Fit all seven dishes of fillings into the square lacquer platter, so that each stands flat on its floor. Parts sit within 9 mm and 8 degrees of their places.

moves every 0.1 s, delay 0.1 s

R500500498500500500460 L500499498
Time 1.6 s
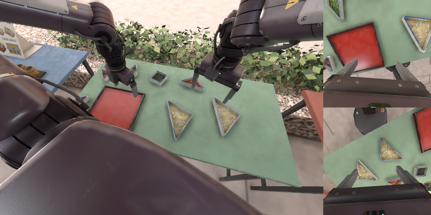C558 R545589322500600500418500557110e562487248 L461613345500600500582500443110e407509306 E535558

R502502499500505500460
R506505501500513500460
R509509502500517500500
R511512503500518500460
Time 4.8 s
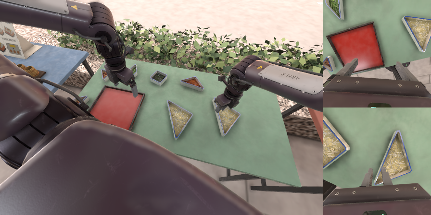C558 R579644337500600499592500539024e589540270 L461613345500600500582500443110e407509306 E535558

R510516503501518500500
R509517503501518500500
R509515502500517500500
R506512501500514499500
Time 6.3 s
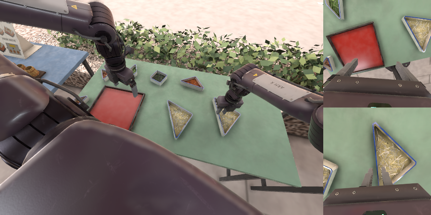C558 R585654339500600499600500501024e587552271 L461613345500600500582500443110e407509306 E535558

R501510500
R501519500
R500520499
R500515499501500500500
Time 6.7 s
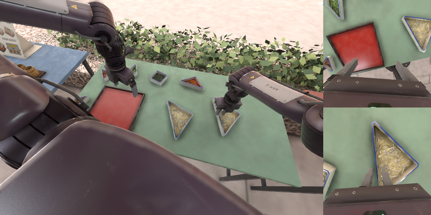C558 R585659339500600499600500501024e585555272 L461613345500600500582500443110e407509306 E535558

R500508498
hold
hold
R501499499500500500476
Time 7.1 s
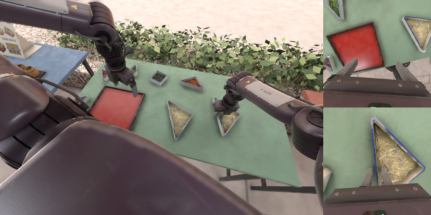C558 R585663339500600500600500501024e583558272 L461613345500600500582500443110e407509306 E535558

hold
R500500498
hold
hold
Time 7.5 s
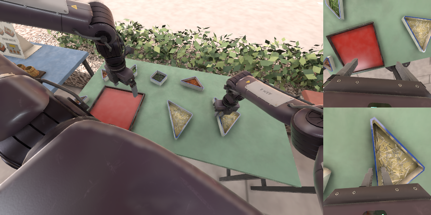C558 R585663339500600500600500501024e583558272 L461613345500600500582500443110e407509306 E535558

hold
hold
hold
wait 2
R500482499
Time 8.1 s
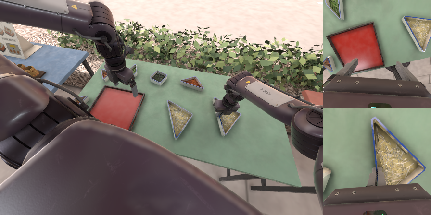C558 R585663339500600500600500501003e583558272 L461613345500600500582500443110e407509306 E535558

R500465499
R501457499
R500459498
R500474499
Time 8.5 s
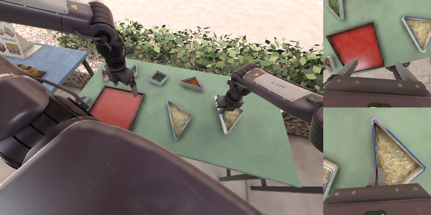C558 R585652339500600500600500501003e588550270 L460613345500600500582500443110e407509306 E535558

R500490499
hold
hold
hold
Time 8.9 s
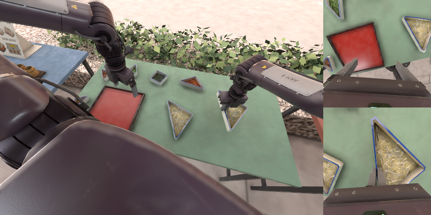C558 R585645339500600500600500501003e589546270 L460613345500600500582500443110e407509306 E535558

B502503505
B505509515
B508517526
R498499501500500498500 B510523536
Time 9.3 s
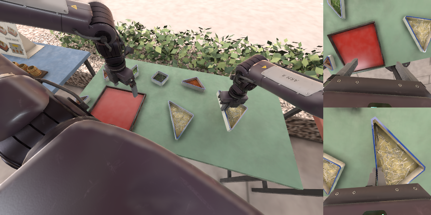C558 R585645339499600500600501501003e588546271 L460612346500600500582500443110e406509307 E535558

B513529545
L498500499 B515534553
B517539560
B518543566
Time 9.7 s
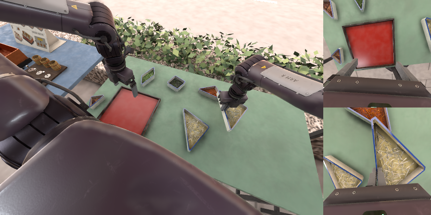C558 R585645339500600500600500501003e589546270 L460613345500600500582500443110e407509306 E535558

B520546572
B520549575
R499498499 B521550577
B521551578
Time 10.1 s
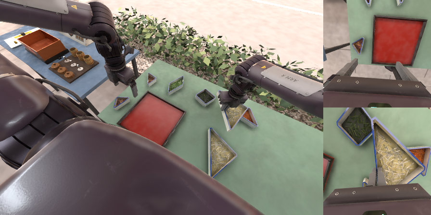C558 R585646339500600500600500501003e588546270 L460613345500600500582500443110e407509306 E535558

B521550578
B520549575
B519546571
B518542566
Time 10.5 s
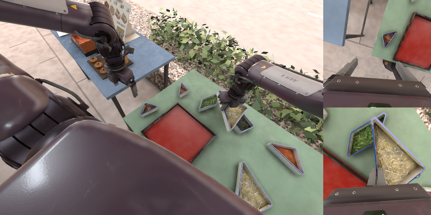C558 R585646339501600500600499501003e589546269 L460613345500600500582500443110e407509305 E535558

B517538560
B515534553
B513529545
B510522535
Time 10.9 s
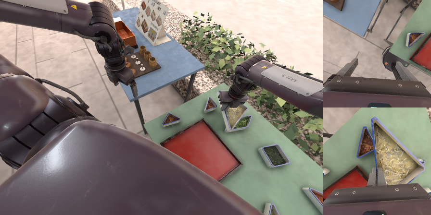C558 R585645339501600500600499501003e589546269 L461613345500600500582500443110e407509305 E535558

B507516525
B504509515
hold
hold
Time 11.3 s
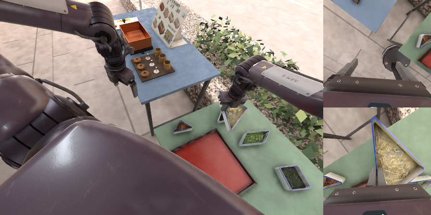C558 R586645338501600500600499501003e590546269 L461613345500600500582500443110e408508305 E535558

hold
hold
hold
hold
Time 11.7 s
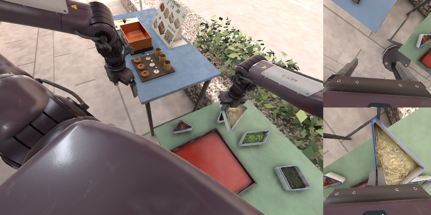C558 R585645339500600500600500501003e589546270 L460613345500600500582500443110e407509306 E535558

hold
hold
E496500
E479500
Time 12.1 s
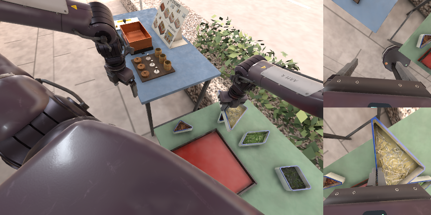C558 R585646339501600500600499501003e589546270 L461613345500600500582500443110e407509306 E535558

E449500
E416500
E386500
E367500
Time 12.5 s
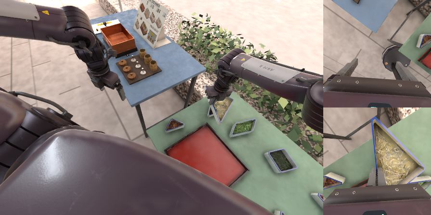C558 R565645352501600500598499519003e581546285 L441613336500600500591500459110e396509287 E524558

E360500
E368500
E389500
E421500
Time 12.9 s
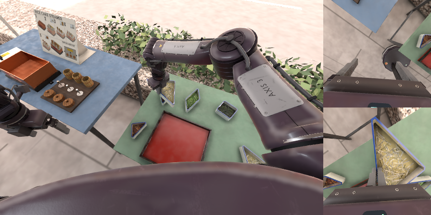C558 R489645367500600500571499570003e539546319 L395613285500600500599500516110e384509219 E491558

hold
R501498499
hold
hold
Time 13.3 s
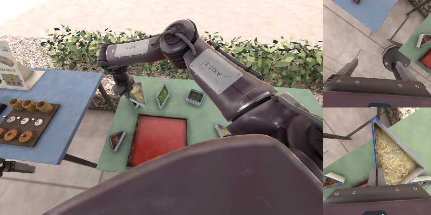C558 R454645358500600500550499586003e515546326 L385613254500600500591500542110e392509188 E475558

hold
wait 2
R504497489501508500500
R507496478501516500500
R510497471500519500500
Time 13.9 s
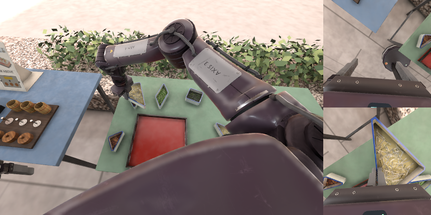C558 R453645356500600501554499584003e516546327 L385613253500600500590500543110e392509187 E475558

R511498467500519500500
R510498465500519500500
R509498465500519500500
R509499466500519500500
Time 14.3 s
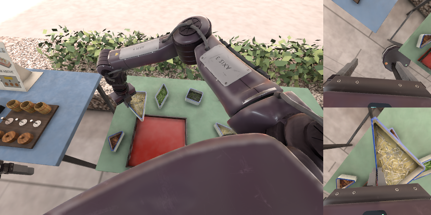C558 R457645342500600501576500565003e524546331 L385613253500600500590500543110e392509187 E475558

R510499466500519499500
R510498465500519499500e504497502
R511498465501519500500e503493501
R510498465501519500500e502499501
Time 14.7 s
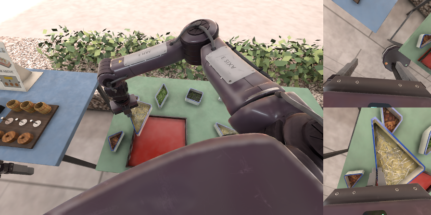C558 R461645327500600500592500539003e528547332 L385613253500600500590500543110e392508187 E475558

R510499466500519500500e501505501
R510502468499519499500
R508505472500518499500e498506499
R506508478500516500500e493500498
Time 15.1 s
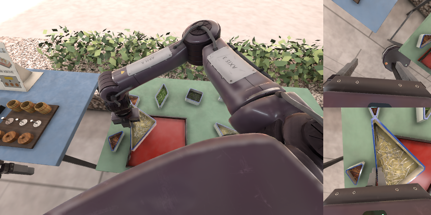C558 R465646313500600501599500511003e530550333 L385613254500600500590500543110e392509188 E475558

R505509484500513500500e494501498
R504505491500507499500e495503498
R503502497e497501499
hold
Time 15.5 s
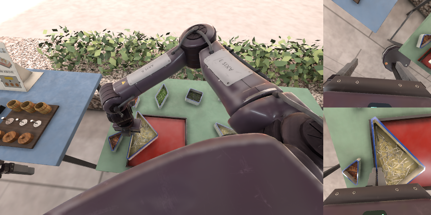C558 R467650305500600501600500492003e528552332 L385614254500600500590500543110e391509188 E475558

hold
hold
hold
R501500498
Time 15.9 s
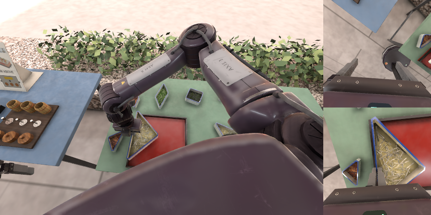C558 R467650306500600501600500492003e528551332 L385613254500600500590500543110e392509188 E475558

R500502497499500499500
R500508498
R501514499
R502517499
